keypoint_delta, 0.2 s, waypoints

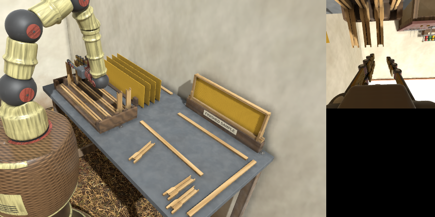R -436 682 1365, -66 3 75, -75 0 -66, 40. Base. Camera 895, 5 58 82, 100 -8 0

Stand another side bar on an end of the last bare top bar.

R526442473501537496502537495 B500500500
